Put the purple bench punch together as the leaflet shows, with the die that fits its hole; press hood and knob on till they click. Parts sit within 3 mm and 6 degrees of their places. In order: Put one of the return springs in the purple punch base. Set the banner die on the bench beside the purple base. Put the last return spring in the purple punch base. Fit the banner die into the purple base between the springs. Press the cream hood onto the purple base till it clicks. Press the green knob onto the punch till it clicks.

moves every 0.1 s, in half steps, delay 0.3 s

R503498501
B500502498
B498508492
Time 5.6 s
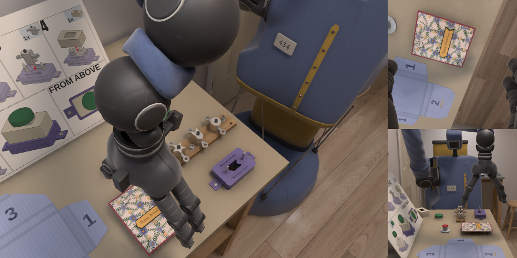C554 R488630306500600500582500442152t500408677i515590678m485590678e471530416

B497516483
B496525474
B495533465
B493540457
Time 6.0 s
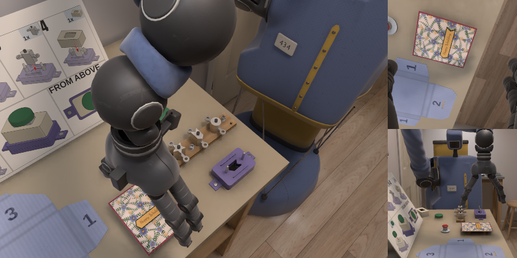C554 R487631307500600500581500441152t500408677i515590678m485590678e472530416

B492547450
B491554444
B491559438
B491564433
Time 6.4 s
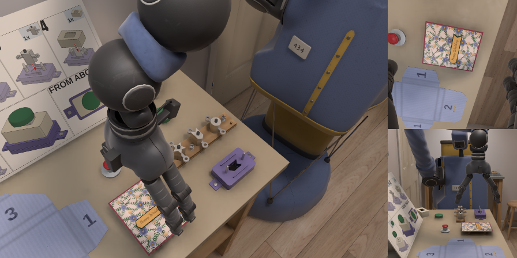C554 R485631313500600500574500433152t500408677i515590678m485590678e480530423

B491568429
B490571425
B490573423
B490574423
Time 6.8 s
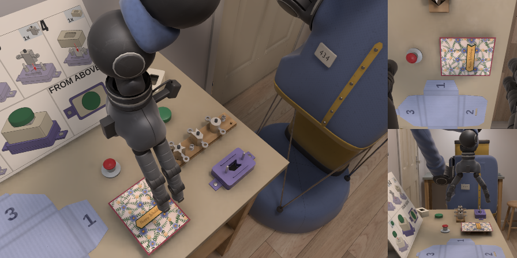C554 R482630326500600500560500420152t500408677i515590678m485590678e497530434

B490574423
B490572424
B491570426
B491567430
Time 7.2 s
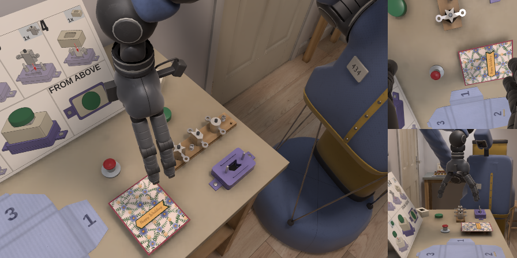C554 R482630339500600500544500410152t500408677i515590678m485590678e521530444

B491563434
B491558439
B492553445
B493546452
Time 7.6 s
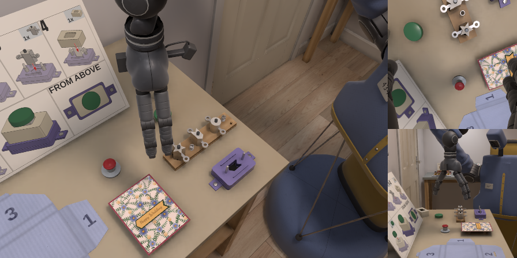C554 R486631355500600500522500402152t500408677i515590678m485590678e545530448

B494539459
B495531468
B496523476
B497514485
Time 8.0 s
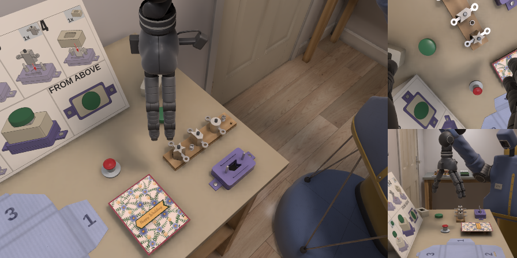C554 R489630364500600500508500400152t500408677i515590678m485590678e564530447

hold
hold
hold
hold
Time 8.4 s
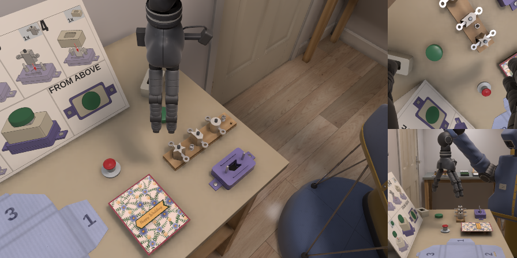C554 R492630368500600500500500400152t500408677i515590678m485590678e572530446

hold
hold
hold
hold
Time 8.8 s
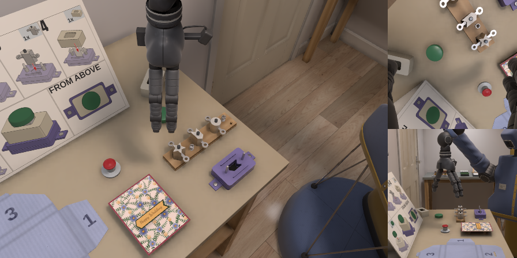C554 R492631368500600500500500400152t500408677i515590678m485590678e572530446

R522498495t500508500i500492500m500492500
R544498491t500512500i500488500m500488500
R567498488t500511500i500489500m500489500
R583498485t500509499i500490499m500490499e517494534
R601500481t500506499i500489499m500489499e523492536
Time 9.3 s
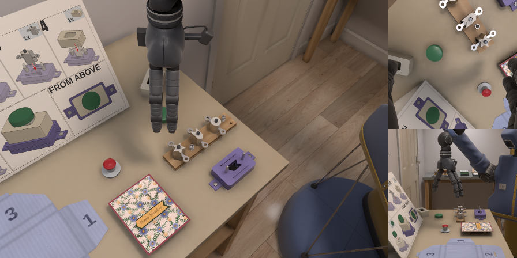C554 R492631368500600500500500400152t500409677i515590678m485590678e573530446

R613500478t500506500i500489500m500489500e523492538
R617500478t500506500i500488500m500488500e522496539
R620500479t500507500i500488500m500488500e520496535
R620500479t500508500i500488500m500488500e518498531
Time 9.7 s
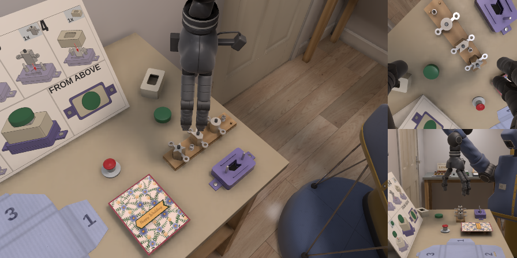C554 R507631366500600500500500400128t500423677i515574678m485574678e577528453

R617500478t500509500i500495500m500495500e516496526
R617500478t500509500i500496500m500496500e514496522
R613502478t500509500e513496518
R601502481t500501500i500496500m500496500
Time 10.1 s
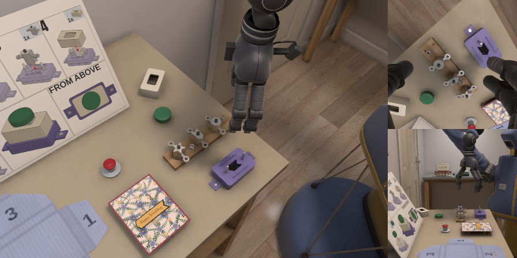C554 R534631361499600500500500400102t500433677i515557678m485557678e582526460

R585500484t500514500i500486499m500486499
R564498487499500498500t500503500i500499500m500499500
R545498489t500507499i500498500m500498500
R524498494t500497500i500507501m500507501
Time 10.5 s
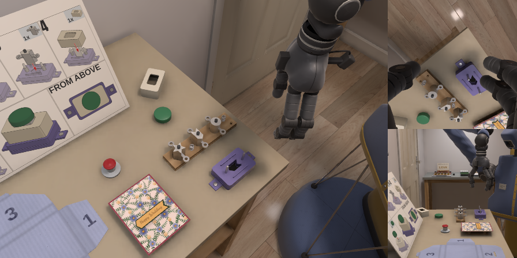C554 R556632358499600500500500400089t500442677i515553678m485553678e586524463

R509500496
Ri500504500m500504500
R501498497
hold
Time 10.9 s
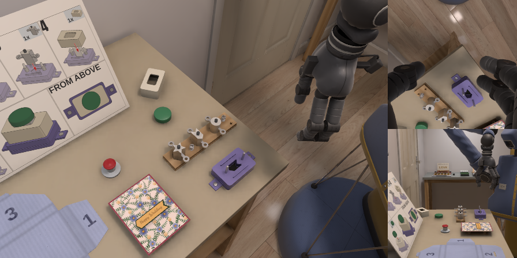C554 R566632356499600500500500400077t500449676i515549678m485549678e586524464

hold
R503496497
R505496496
hold
hold
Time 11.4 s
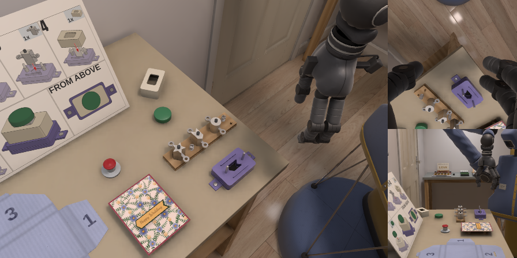C554 R566632356500600500500500400084t500446677i515553678m485553678e586524464

hold
R489502505500488500500t500508500i500492500m500492500e504500505
R476508511501474502500t500512500i500488500m500488500
R466512517501464502500t500512500i500488500m500488500
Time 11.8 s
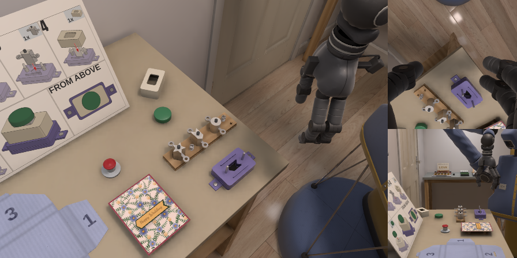C554 R567632356500600500500500400084t500446677i515553678m485553678e586524464

R462514519499460503500t500512500i500488500m500488500
R459514521499458503500t500512500i500488500m500488500
R459514521500458504500t500513500i500488500m500488500e500506515
R458514519500458504500t500513500i500488500m500488500e499506513
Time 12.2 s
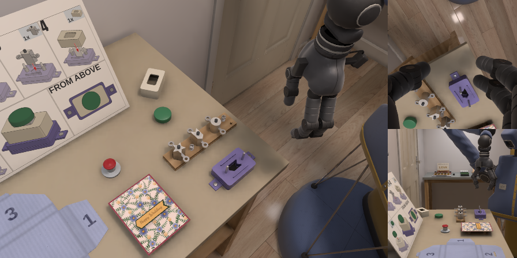C554 R561634358499600500519500402061t500458677i515542678m485542678e587524465

R461514520500458504500t500513500i500488500m500488500e498510516
R461514520499458503500t500506500i500489500m500489500e496514520
R459514521499458503500t500505500i500494500m500494500e496512520
R459514521499458503500t500504499i500498499m500498499e495512518
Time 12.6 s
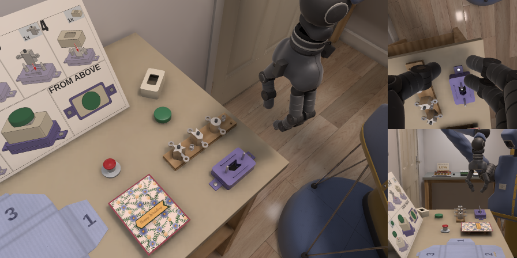C554 R553637362498600499545500411034t500472677i515529678m485529678e586526468

R461514520499458503500t500509497i500495498m500495498e495514518
R461514520497458503500t500501500i500499500m500499500e495514518
R459514521497458503500t500498501
R459514521497460503500i500501501m500501501
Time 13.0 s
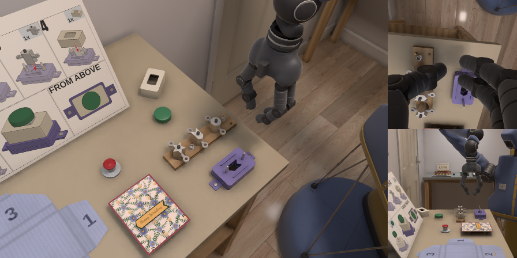C554 R543641367498600496572499431015t500481677i515519678m485519678e585528471

R461516520499460503500
R461520520499460503500t500499500
R463522516499462503500
R476528511499474503500e489514505
